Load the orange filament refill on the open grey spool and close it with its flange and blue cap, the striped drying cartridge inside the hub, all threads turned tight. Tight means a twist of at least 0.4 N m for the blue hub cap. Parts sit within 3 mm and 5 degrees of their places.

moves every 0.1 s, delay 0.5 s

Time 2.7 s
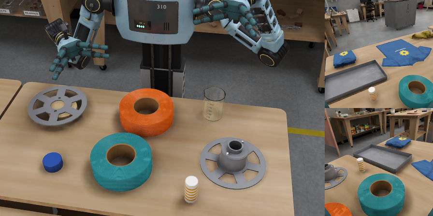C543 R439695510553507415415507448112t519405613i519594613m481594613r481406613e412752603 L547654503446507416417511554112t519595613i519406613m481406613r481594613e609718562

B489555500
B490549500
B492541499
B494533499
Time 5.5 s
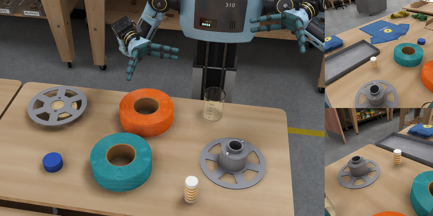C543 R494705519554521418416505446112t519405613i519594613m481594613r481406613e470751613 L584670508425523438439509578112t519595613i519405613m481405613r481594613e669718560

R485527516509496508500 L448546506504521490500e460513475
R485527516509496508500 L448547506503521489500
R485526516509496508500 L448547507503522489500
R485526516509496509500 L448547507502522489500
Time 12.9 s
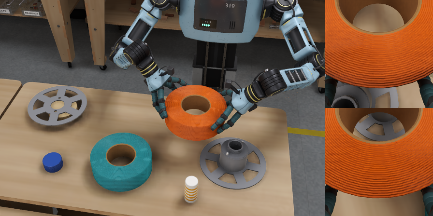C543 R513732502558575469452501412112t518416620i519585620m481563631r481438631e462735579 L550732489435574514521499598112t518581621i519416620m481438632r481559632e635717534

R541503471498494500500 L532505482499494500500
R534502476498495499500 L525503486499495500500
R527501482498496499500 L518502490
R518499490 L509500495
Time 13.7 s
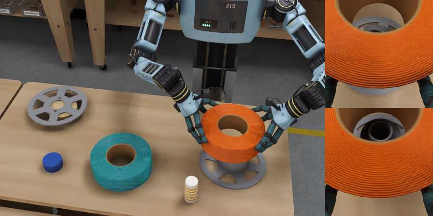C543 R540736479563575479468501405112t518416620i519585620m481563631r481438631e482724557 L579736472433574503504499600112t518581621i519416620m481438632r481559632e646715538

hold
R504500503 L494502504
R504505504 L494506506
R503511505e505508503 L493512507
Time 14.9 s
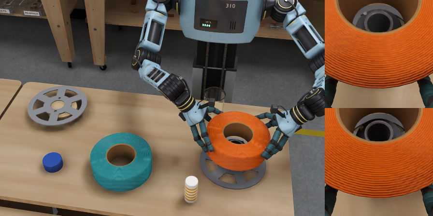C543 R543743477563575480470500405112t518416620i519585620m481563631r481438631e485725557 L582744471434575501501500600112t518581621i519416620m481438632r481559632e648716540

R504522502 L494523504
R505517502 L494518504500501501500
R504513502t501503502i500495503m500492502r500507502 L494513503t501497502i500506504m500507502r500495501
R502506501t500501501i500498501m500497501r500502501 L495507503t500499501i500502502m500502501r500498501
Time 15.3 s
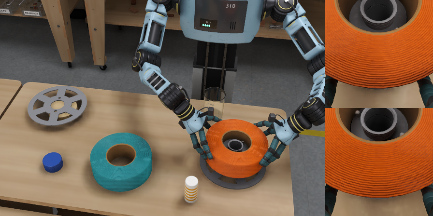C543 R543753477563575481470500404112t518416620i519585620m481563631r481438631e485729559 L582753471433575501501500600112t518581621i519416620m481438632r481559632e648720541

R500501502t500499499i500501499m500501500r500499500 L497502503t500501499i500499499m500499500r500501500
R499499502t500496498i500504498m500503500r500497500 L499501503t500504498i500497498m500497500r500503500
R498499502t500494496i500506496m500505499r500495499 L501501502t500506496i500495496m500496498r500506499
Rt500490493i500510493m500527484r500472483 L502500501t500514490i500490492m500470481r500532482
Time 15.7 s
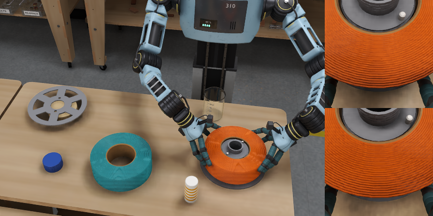C543 R543761477563575481470500405112t518416620i519585620m481563631r481438631e486731561 L582762471433574502502499600112t518581621i519416620m481438632r481559632e646723542

R497499501t501493495i500507495m500534477r500471481 Lt501511492i500489491r500532481
Ri500504497m500525484r500477485 Lt501506496i500492494m500477486r500525485
Rt501502501i500499501m500510493r500490493 Li500495496m500491494r500511492
R499499502m500499500r500498498 Li500499500
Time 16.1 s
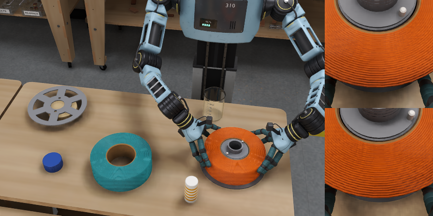C543 R543762477564574480470500405112t518414619i519587618m481565630r481435631e486731561 L582762471433574502502500600112t518583620i519414619m481435631r481561632e646723542

Rt500502501i500498502 Li500502502
Lm500501500
hold
R499499502 L498499501
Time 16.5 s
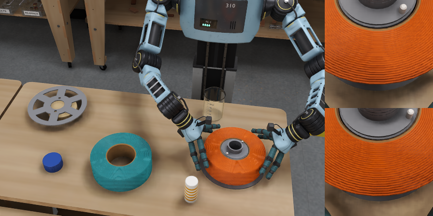C543 R542762477564574480470500405112t518405613i519595613m481595613r481408615e485731561 L583763471433574502502500600112t519592615i519406613m481408615r481591616e646723542

hold
R498499502m500503498
L499499502
R499499502
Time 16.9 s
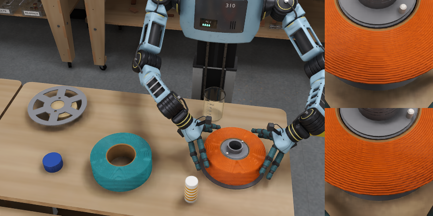C543 R542762477564574480470500405112t519409616i519593615m481590616r481410616e485731561 L583762471433574502502500600112t519592615i519407614m481408615r481592615e646723542

hold
hold
R497495502 L502494501
R495489502e501498499 L505487501
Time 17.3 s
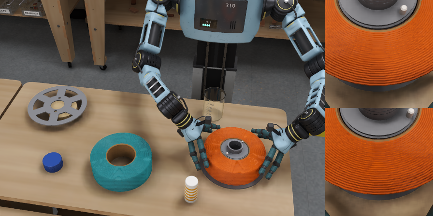C543 R542762477564574480470500405112t519410616i519593615m481591616r481410616e485731562 L582762471433574502502500600112t519592615i519407615m481409616r481592615e646723542

R493480502 L507475500e502494498
R493472503 L507465501
R494465503 L505455501
R495461502 L503450501
R496461502 L501452501
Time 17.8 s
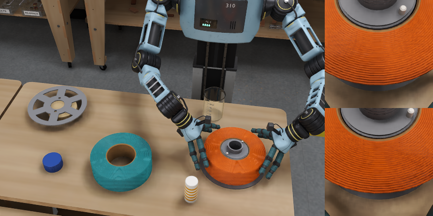C543 R541761477564574480470500405112t519410616i519593615m481592615r481410616e485732562 L583762471433574502502500600112t519592615i519407615m481409616r481592615e646723542

R497466502 L500459501
R499477501 L499472502
hold
R500496501
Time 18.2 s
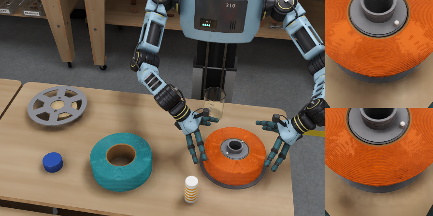C543 R540752478564574480470500405112t519410616i519593615m481592615r481410616e483730561 L585750471433574502502500600112t519592615i519407615m481409616r481592615e648720542

hold
hold
B500499500
B499494501
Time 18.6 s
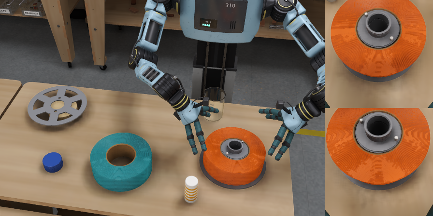C543 R539742478564574480470500405112t519410616i519593615m481592615r481410616e482726559 L585737471433574502502500600112t519592615i519407615m481409616r481592615e649715540

B498488503
B497481504
R496499503 B495475505
B494468506
B493463508
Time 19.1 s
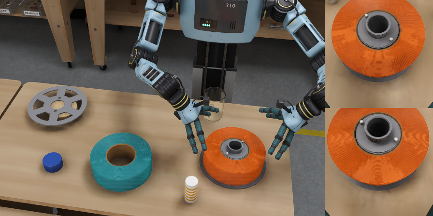C543 R539741478564574480470500405112t519410616i519593615m481592615r481410616e482726558 L585737471433574502502500600112t519592615i519407615m481409616r481592615e649715540

B493457509
B492452510
B491447511
B490443512
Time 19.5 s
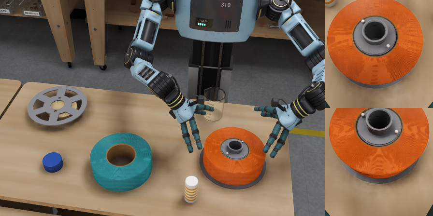C543 R534741480564574481471500404112t519410616i519593615m481592615r481410616e475726560 L580737473433574501501499600112t519592615i519407615m481409616r481592615e643715543

B490439513
B490435514
B489432514
B488430515
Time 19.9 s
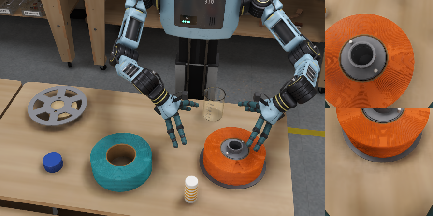C543 R521741485565574482474500404112t519410616i519593615m481592615r481410616e460726564 L567737479433574499499500600112t519592615i519407615m481409616r481592615e628715551

B488428515
B488426515
B488425515
B487426516
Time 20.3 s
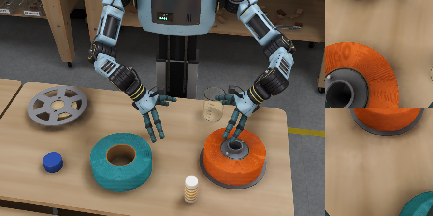C543 R501741492565574485477500403112t519410616i519593615m481592615r481410616e438726568 L548737488433574497495500600112t519592615i519407615m481409616r481592615e606715561

B487426516
B488427515
B488428515
B488431515
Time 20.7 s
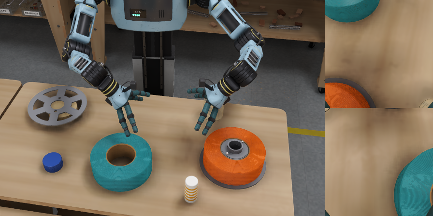C543 R478741499566574488481500402112t519410616i519593615m481592615r481410616e412726572 L525737497433574494491500600112t519592615i519407615m481409616r481592615e580715573

B489433514
B490437513
B490440513
B491444512
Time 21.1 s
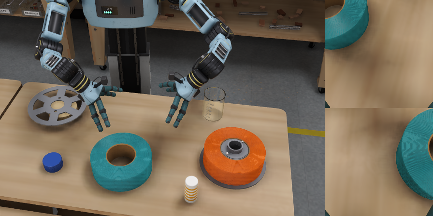C543 R451741506566574491486500401112t519410616i519593615m481592615r481410616e378726576 L498737507433574491486500599112t519592615i519407615m481409616r481592615e546715586

B491449511
B492455509
B493460508
B494465507
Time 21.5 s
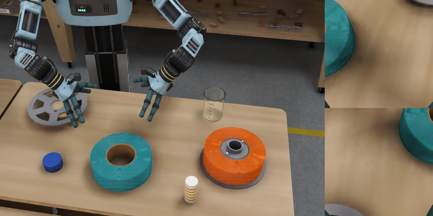C543 R431741510567574493490500400112t519410616i519593615m481592615r481410616e360726577 L478737512434574488482500598112t519592615i519407615m481409616r481592615e527715592

B495471506
B496477505
B497484504
B498491502
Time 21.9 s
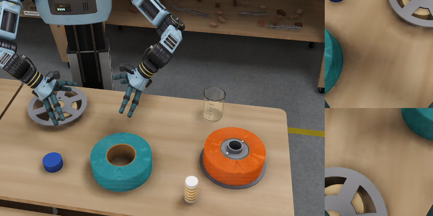C543 R412741513567574496494500400112t519410616i519593615m481592615r481410616e337726578 L459737517434574486479500598112t519592615i519407615m481409616r481592615e503715599

hold
hold
hold
hold
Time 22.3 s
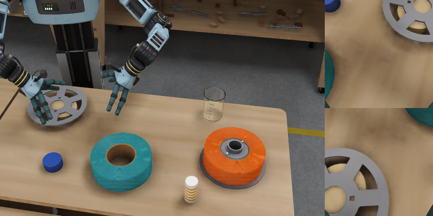C543 R403741514567574497495500400112t519410616i519593615m481592615r481410616e328726578 L450737519435574485477500597112t519592615i519407615m481409616r481592615e494715602

hold
hold
hold
hold
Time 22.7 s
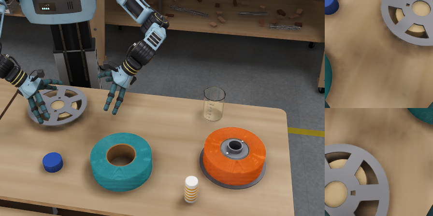C543 R403741515567574497495500400112t519410616i519593615m481592615r481410616e327726578 L449737519435574485477500597112t519592615i519407615m481409616r481592615e493715602

hold
R496502507500498500500t500509505i500492504m500492505r500509505 L496503510500499500500t500491506i500508505m500509506r500492505
R490505514500497500500t500513508i500488506m500488507r500513508 L489508519500497500500t500487508i500512507m500513508r500488507
R478509521500494499500t500513508m500488507r500513508 L477514531500494500500t500487508i500511507m500513508r500488507
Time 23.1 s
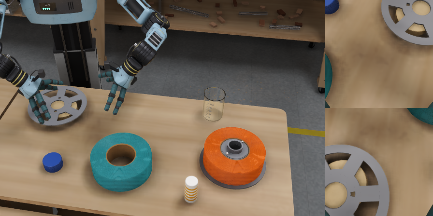C543 R403741515567574497495500400112t519410616i519593615m481592615r481410616e327726578 L449737519435574485477500597112t519592615i519407615m481409616r481592615e493715602

R467512525500491499500t500510507i500489507m500488508r500511507 L464517540500492500500t500488507i500512507m500511507r500488507
R457514528500489499500t500505503i500494504m500495503r500506504 L455519546500491501500t500498501i500503502m500502501r500497502
R452515529500488499500t500503503i500496504m500495504 L450520549500490501500t500493503i500511505m500510504r500489505
R451516529500487499500t500502501i500495503m500495503r500502501e469513520 L450521549500490502500t500497502i500505503m500503502r500495503
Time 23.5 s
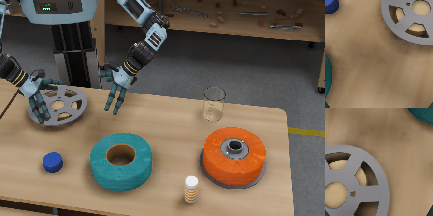C543 R403742515567574497496500400112t519411617i519592616m481591615r481411617e327726578 L449737520435574485477500597112t519591616i519408615m481410616r481591616e494715603

R454515527501488499500t500505502i500494503m500493504r500506503 L451521547500491502500t500494503i500511505m500511505r500490505
R461513524501489500500t500501500i500497502m500497502r500501501 L458518541500492501500t500489505i500519507m500519507r500483507
R469510519501491500500 L466514534500494501500t500501500i500501501m500501501r500500501
R480507512r500498499 L479508522500496501500i500495499m500494498r500505499
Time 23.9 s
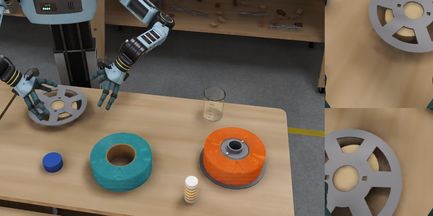C543 R394745522568574503504500400112t519425626i519578623m481578624r481425626e319731583 L440743531437574479468500595112t519576625i519421623m481423625r481578624e499720613

R490503506500497500500 L489504511t500506498
Lr500505498
Li500498499
hold
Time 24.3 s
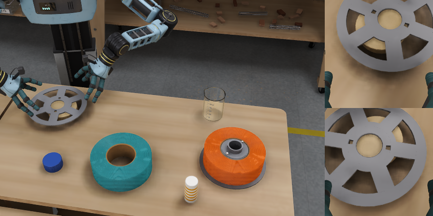C543 R378750532567573512518499402112t519429628i519573627m481573627r481429628e308735590 L424750546439574471458500591112t519570628i519431628m481433629r481569628e502723623

hold
hold
hold
L501500501
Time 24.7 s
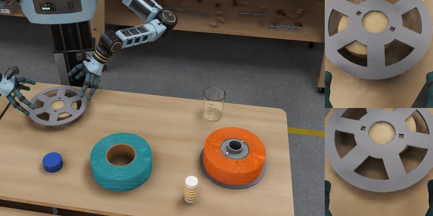C543 R373752535567573515522500403112t519427627i519574627m481573627r481427627e305735592 L418752552439573469454500589112t519573627i519427628m481428628r481573628e502725625

hold
hold
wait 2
R499506499 L498505498
R499513496 L498510494
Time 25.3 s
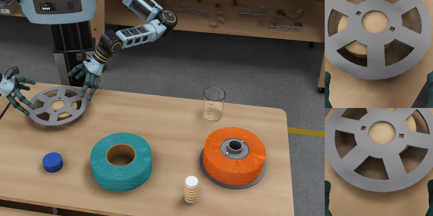C543 R373752535567573515523500403112t519427627i519574627m481573627r481427627e305735592 L419752552439573469455500589112t519573627i519427627m481427627r481573627e502725625

R500519495 L498517494
R500520497 L499520496499500499500
R500517499 L499519499
R500513501 L499515500
R501508502 L498509500
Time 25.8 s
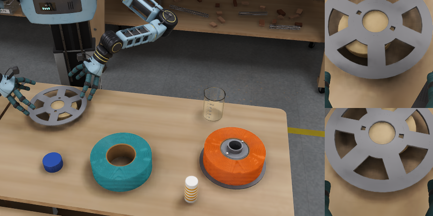C543 R373752535567573515523500403112t519427627i519574627m481573627r481427627e305735592 L419753551439573469454500589112t519573627i519427627m481427627r481573627e502725625

R503504503t500505503i500493504m500493504r500506503 L496504500t500494504i500506504m500506504r500492504
R505501503t500511504i500487504m500487504r500512504 L495501499t500488504i500513504m500512504r500486504
R506500503t500511504i500487504m500487504 L494499499t500487503m500513503
Rt500510502i500488502m500488502r500509503 Lt500488501i500512501m500513501r500489501
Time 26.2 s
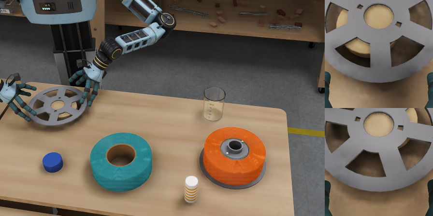C543 R373759533567573516523500403112t519427627i519574627m481573627r481427627e305736593 L418759549439573469455500589112t519573627i519427627m481427627r481573627e501727625

R503499503t500506501i500494501m500502500r500504502 Lt500494500i500506500m500498500r500498501
Rt500505500i500495500 Lt500494500i500505500
Rt500504500i500496500r500504502 Lt500498501i500502501m500509504r500492503
Rt500501500i500499500m500501500r500504502 Lt500495502i500507502m500518505r500487504
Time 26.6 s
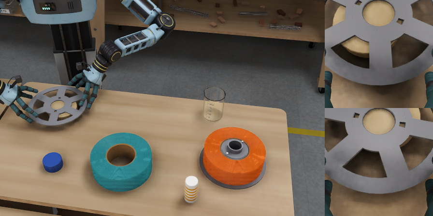C543 R375761533567573515523500403112t519434630i519566630m481567630r481433629e306737593 L417761549440573469455501589112t519566630i519434630m481433630r481566630e500728624

Rt500502501i500495501m500495502r500509503 Lt500496501i500507502m500520505r500486503
R502495502t500503501i500494502m500492503r500511503 L498495501
R502490502r500511503 L497490501i500504501
R502481502i500496501 L497482501
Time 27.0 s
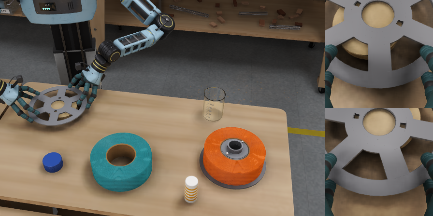C543 R375761534566573515523500403100t519442631i519558631m481569629r481434630e306737593 L417761549440574469455501589098t519557631i519442631m481430628r481566630e499728624

R502474502 L497474501
R502466501e504493491 L497466501
R502460501e505491489 L497460501
R502455501e505489487 L497455501
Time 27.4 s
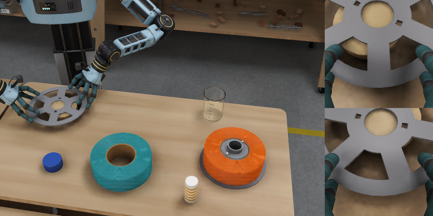C543 R375761534566573515523500403093t519445632i519554632m481570629r481436631e306737593 L417761549440574469454501589087t519552632i519449633m481432629r481564630e499728624

R502453502e503485485 L497453501
R502453502e498480484 L497453501
R502455502e496478484 L497455501
R502461502e497480486 L497461502
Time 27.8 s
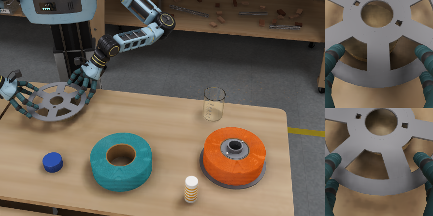C543 R375754534566574515523500403088t519446632i519550633m481570629r481437631e306735591 L417754549440574469454501589085t519551632i519451633m481432629r481564630e500726622

R502468502e498482488 L497468502
R503479502e499488492 L497479502
hold
R502496502 L497496501
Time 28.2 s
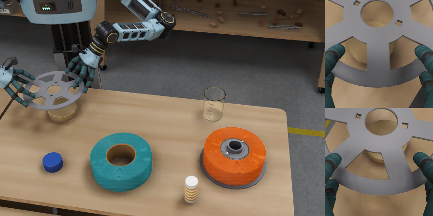C543 R375739534566574515523500403087t519446632i519550633m481570629r481437631e306730587 L417739549440574468454501589085t519551632i519451633m481432629r481563630e501722618

hold
hold
hold
hold
